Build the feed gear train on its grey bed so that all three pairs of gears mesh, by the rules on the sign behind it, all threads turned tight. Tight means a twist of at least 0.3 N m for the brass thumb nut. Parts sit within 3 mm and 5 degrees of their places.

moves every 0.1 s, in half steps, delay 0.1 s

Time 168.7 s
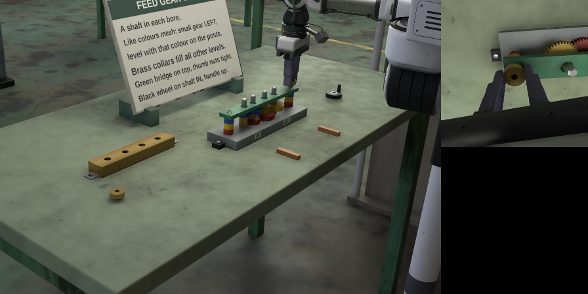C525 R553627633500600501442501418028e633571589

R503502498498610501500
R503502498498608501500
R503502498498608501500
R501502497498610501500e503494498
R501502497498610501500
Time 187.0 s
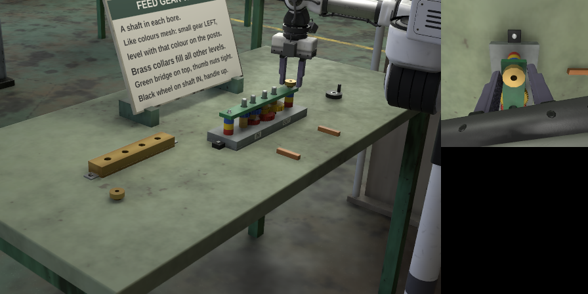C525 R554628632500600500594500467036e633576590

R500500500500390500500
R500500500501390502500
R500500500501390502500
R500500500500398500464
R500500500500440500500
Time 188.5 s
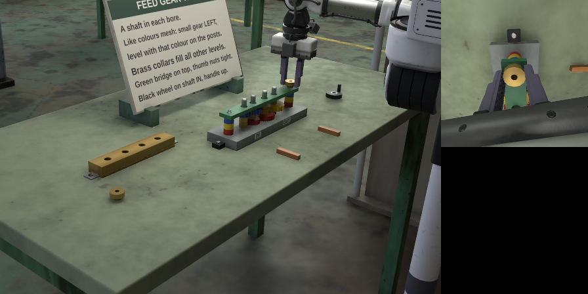C525 R553628632499600501583501444028e633576590

R503500501497610499500
R503500501497610499500
R503500501496610500500
R504500500496610500500
R503500498496610500500
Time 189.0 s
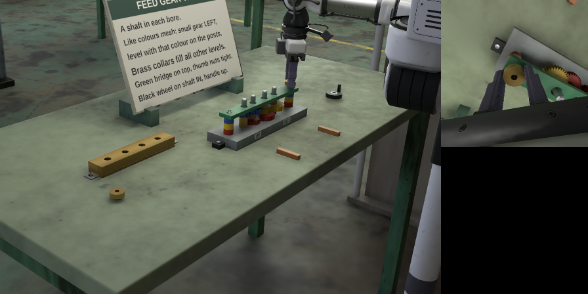C525 R553628633500600502494502400028e633574590

R503500498496608500500
R503500498497608502500
R503500498497610502500
R503500498497610502500e503498498
R502500496497610502500
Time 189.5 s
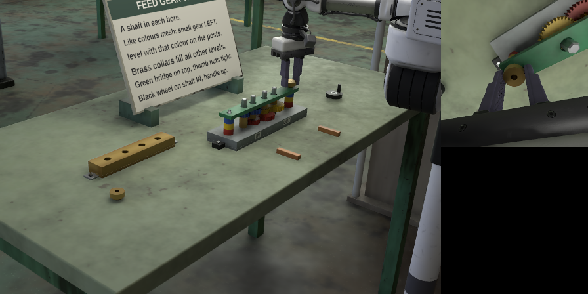C525 R553628633501600502412502453028e632570589

R502500496497610502500
R502502496498608504500
R501502497498608504500
R501502497498610504500
R501502497498610504500
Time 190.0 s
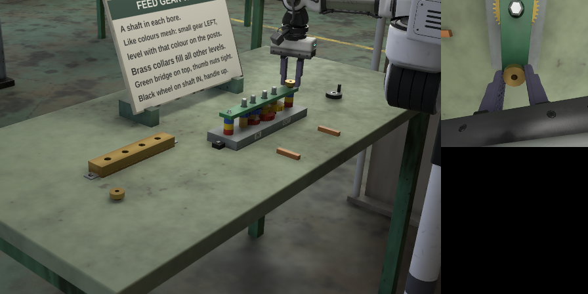C525 R554629633501600501414501551028e632567589

R501502497499608503500e507494496
R501502497499608503500
R499502498499610503500
R499502498501602502510
R499502498501566502508
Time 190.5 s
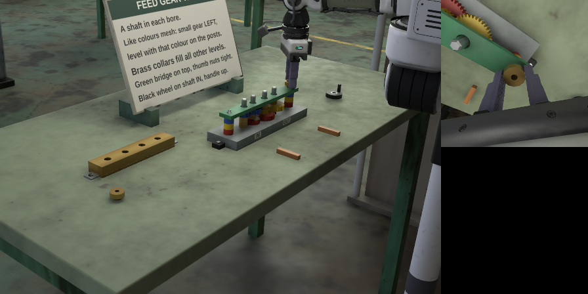C525 R554629633501600500498500600028e632564588

R499502498501528502500
hold
hold
hold
hold
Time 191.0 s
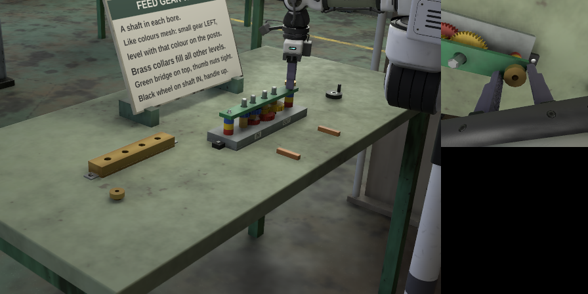C525 R554629632500600500519500598036e632562588

hold
R500500500500456500500
R500500500500412500500
R501500502500396500500
R501498502500396500500
R500500500501396502500e502520503
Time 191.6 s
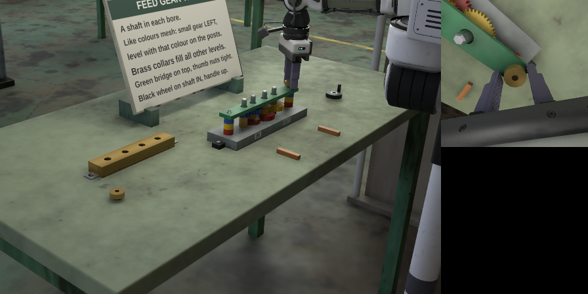C525 R554629632500600500468500595036e632564588

R500500500501394502500
R500500500500394500500
R500500500500396500500
R500500500501396502500
R500500500503394501500
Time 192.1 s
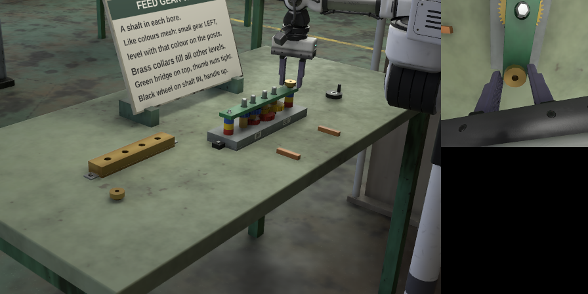C525 R554629632500600500403500525036e633569589

R500500500503394501500
R500500500500394500500
R500500500500396500500
R500500500500396500500
R500500500501394502500
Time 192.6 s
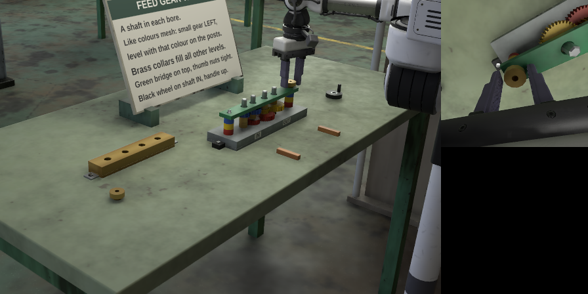C525 R554629632500600500426500433036e633572589

R500500500501394502500
R500500500500394500500
R500500500500396500500
R500500500501396502500
R500500500501394502500
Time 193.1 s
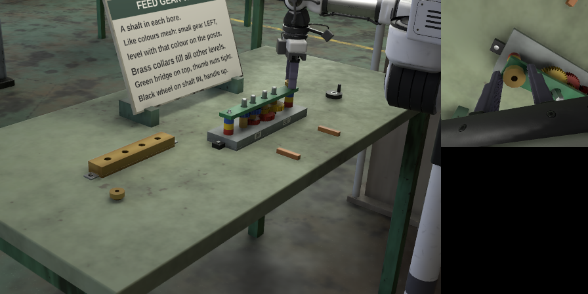C525 R554629632500600500515500401036e633574590

R500500500502394499500
R500500500502394499500
R500500500500396500500
R500500500500402500500
R500500500500438500500
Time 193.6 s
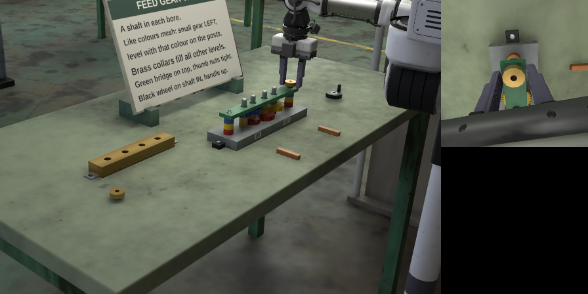C525 R554629632500600500591500458036e633576590

R500500500500478500500
R500500500
R500500500500500500463
hold
hold
hold
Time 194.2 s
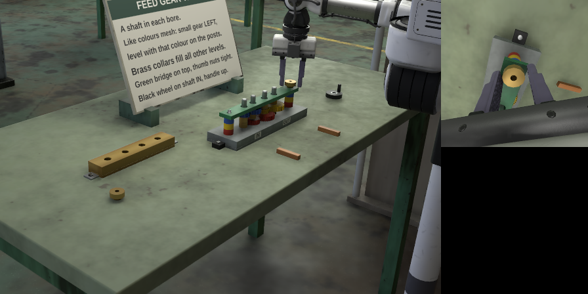C525 R554629632500600500599500485036e633576590

hold
hold
R502500499500508500500
R502500499500546500500e498504501
R502500499500586500500
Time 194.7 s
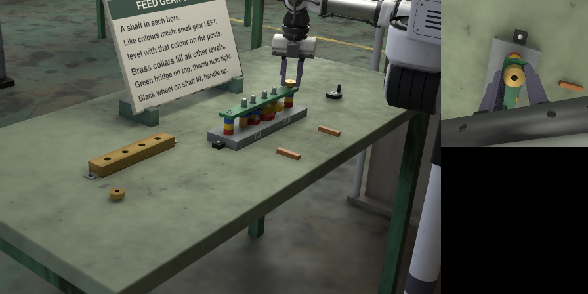C525 R553629632500600500598500479028e633576590

R502500499499606498500
R502500499497610499500
R502500499497610499500
R502500499497610499500
R502500499497610499500e500498500
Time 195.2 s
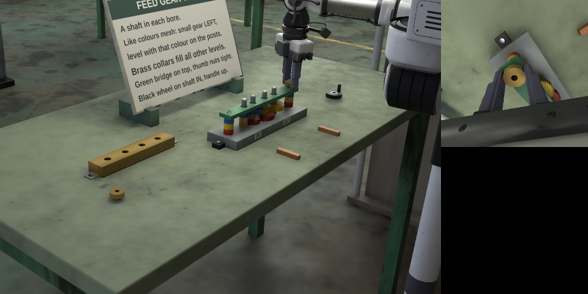C525 R553629633500600501537501407028e633575590

R502500499497608499500
R502500499497608499500
R502500499498610501500
R502500499497610502500
R502500499497608502500
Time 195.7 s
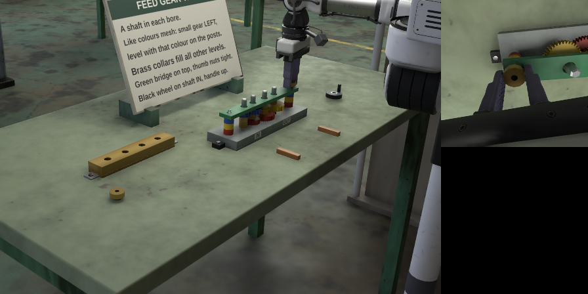C525 R553629633500600501440501420028e633573589

R502500499497608502500
R502500499497610502500e502496499
R502500499497610502500
R502500499497610502500
R502500499498610504500
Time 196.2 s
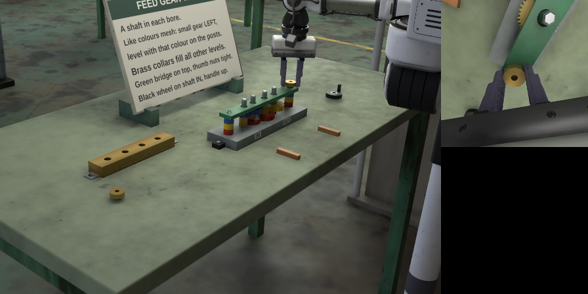C525 R553629633501600501400501509028e632570589

R502500499498602504500
R502500499499566503500
hold
hold
hold
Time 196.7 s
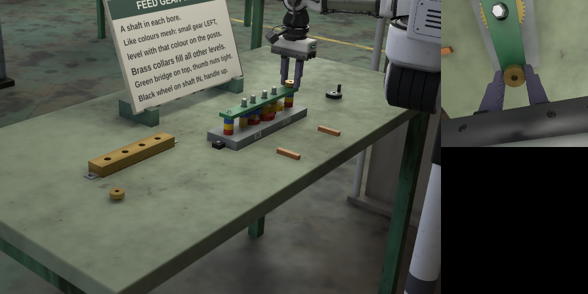C525 R553629633500600500421500561028e632567589

R502500499500508500512
hold
hold
hold
hold
hold
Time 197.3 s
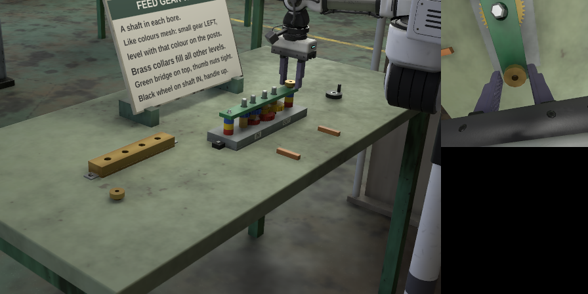C525 R554629632500600500422500563040e632567589

R500488500
R499466498
R489446486500490500506e496482498
R471436462500476500500
R451448439500464500500
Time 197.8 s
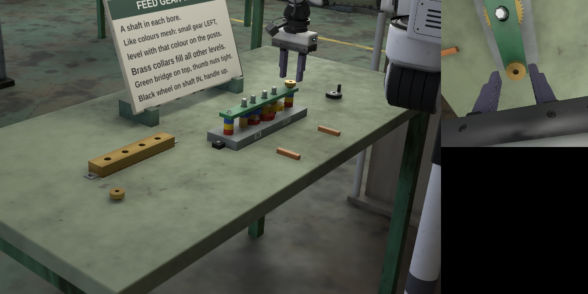C525 R553622631500600500421500562040e632564588

R439474423500454500500
R433496415500448500500
R429506412498446501500
R430510414498446501500
R432512413500446500500
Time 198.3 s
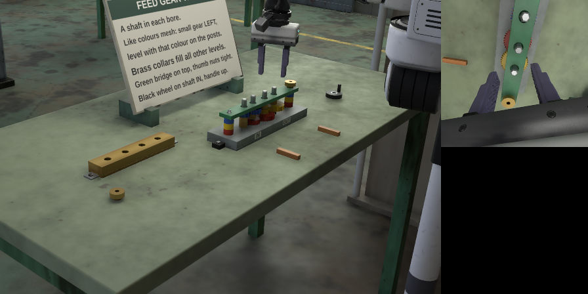C525 R536616611500600500403500523046e624561591

R432512413500448500500
R430514414500448500500e429514519
R430518414498448501500
R430518414498448501500
R431518416500448500500
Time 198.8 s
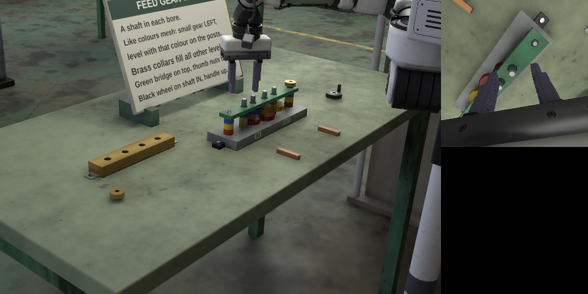C525 R517620587500600500404500473046e607564596

R432518413500448500500
R432520413500448500500
R433520415498448501500
R431518416498448501500
R430518414501448502500
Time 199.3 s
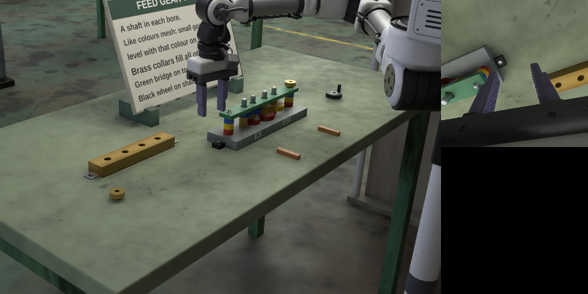C525 R498625564500600500428500430046e582566596

R430518414501448502500
R430518414498448501500e402520470
R431518416498448501500e402524463
R433520415500448500500
R432518413501448502500
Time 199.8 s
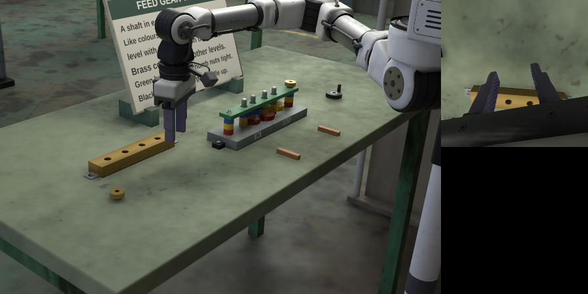C525 R479630540500600500471500404046e555570589

R430518414499448503500
R431518416498448501500
R431520416498448501500
R442522428499456503500
R459524448501468502500
